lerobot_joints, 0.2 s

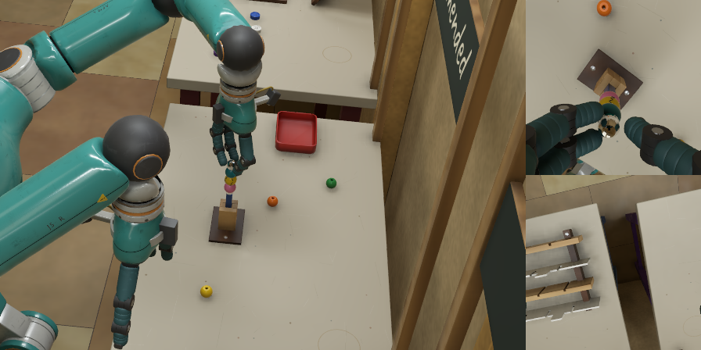R joints 166 73 -98 77 122 -115 -50, 498 -263 307, 0 0 -100, 0 100 0, 126, tips 0 -75 146, 12 74 147, -12 74 147. L joints 144 70 -84 95 -65 99 11, 515 175 163, 1 0 -100, 68 -73 1, 15, tips 0 17 145, 12 -15 146, -12 -16 146. Torso joints 310. Base. Camera 741 -940 1150, -11 74 -66, 97 22 8
{"right_j1.pos": 166.0, "right_j2.pos": 73.4, "right_j3.pos": -97.9, "right_j4.pos": 76.5, "right_j5.pos": 122.5, "right_j6.pos": -115.2, "right_j7.pos": -49.8, "right_grip.pos": 100, "right_thumb_x.pos": 0.0, "right_thumb_y.pos": -74.9, "right_thumb_z.pos": 145.6, "right_index_x.pos": 11.5, "right_index_y.pos": 73.6, "right_index_z.pos": 146.7, "right_middle_x.pos": -11.5, "right_middle_y.pos": 73.6, "right_middle_z.pos": 146.7, "left_j1.pos": 143.6, "left_j2.pos": 70.1, "left_j3.pos": -84.2, "left_j4.pos": 95.4, "left_j5.pos": -65.2, "left_j6.pos": 99.2, "left_j7.pos": 11.0, "left_grip.pos": 12, "left_thumb_x.pos": 0.0, "left_thumb_y.pos": 16.8, "left_thumb_z.pos": 145.3, "left_index_x.pos": 11.5, "left_index_y.pos": -15.4, "left_index_z.pos": 146.0, "left_middle_x.pos": -11.5, "left_middle_y.pos": -15.6, "left_middle_z.pos": 146.3, "t1.pos": 310.3, "forward.pos": 0.0, "left.pos": 0.0, "turn_left.pos": 0.0}

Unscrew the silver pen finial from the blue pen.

{"right_j1.pos": 165.9, "right_j2.pos": 73.4, "right_j3.pos": -97.9, "right_j4.pos": 76.5, "right_j5.pos": 122.5, "right_j6.pos": -115.1, "right_j7.pos": -49.8, "right_grip.pos": 100, "right_thumb_x.pos": 0.0, "right_thumb_y.pos": -74.9, "right_thumb_z.pos": 145.6, "right_index_x.pos": 11.5, "right_index_y.pos": 73.6, "right_index_z.pos": 146.8, "right_middle_x.pos": -11.5, "right_middle_y.pos": 73.6, "right_middle_z.pos": 146.8, "left_j1.pos": 142.1, "left_j2.pos": 69.9, "left_j3.pos": -82.1, "left_j4.pos": 95.7, "left_j5.pos": -65.8, "left_j6.pos": 100.2, "left_j7.pos": -15.4, "left_grip.pos": 12, "left_thumb_x.pos": 0.0, "left_thumb_y.pos": 16.5, "left_thumb_z.pos": 145.2, "left_index_x.pos": 11.5, "left_index_y.pos": -14.9, "left_index_z.pos": 146.0, "left_middle_x.pos": -11.5, "left_middle_y.pos": -15.1, "left_middle_z.pos": 146.2, "t1.pos": 310.6, "forward.pos": 0.0, "left.pos": 0.0, "turn_left.pos": 0.0}
